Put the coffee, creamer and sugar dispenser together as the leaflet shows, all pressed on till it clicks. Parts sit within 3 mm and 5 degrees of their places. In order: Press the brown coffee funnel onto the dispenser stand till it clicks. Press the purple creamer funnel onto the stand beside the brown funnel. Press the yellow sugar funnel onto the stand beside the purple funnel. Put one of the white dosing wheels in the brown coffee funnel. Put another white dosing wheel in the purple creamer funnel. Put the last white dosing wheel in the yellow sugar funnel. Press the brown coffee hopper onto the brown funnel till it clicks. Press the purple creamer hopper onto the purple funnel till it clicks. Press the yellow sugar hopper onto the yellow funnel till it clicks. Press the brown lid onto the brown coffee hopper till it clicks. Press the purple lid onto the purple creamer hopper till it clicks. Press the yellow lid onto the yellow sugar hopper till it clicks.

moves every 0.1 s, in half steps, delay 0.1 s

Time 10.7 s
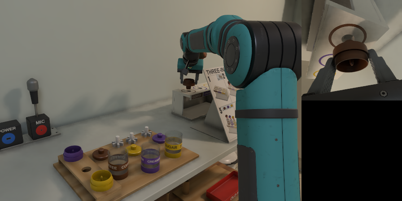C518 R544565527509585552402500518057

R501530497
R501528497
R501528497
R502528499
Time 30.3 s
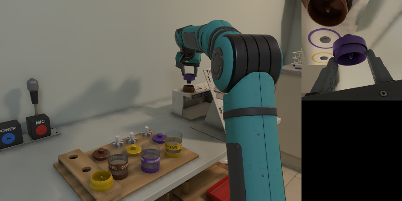C518 R548559543522581554407500538051

hold
hold
hold
hold
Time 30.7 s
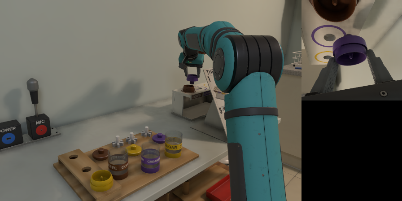C518 R551559544522581554408500538051

hold
hold
R500494494
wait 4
R509498498
R520498495
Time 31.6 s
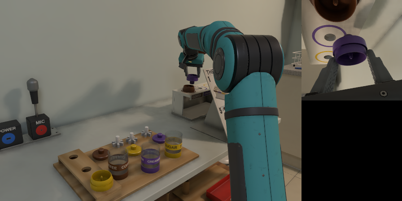C518 R551559543522581554408500538051

R539500492
R554502491
R556508490
R547516492
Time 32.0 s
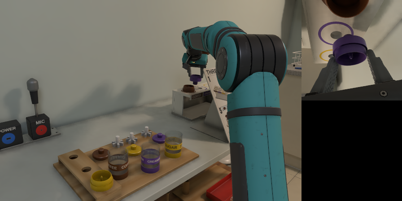C518 R556560543522581554408500538051

R530522494
R516526496
R509528498
R503528497
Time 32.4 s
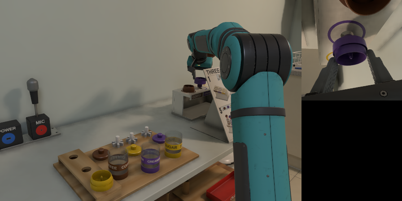C518 R561563542522581554408500538051

R500528497
R500530497
R500532500
R503532503
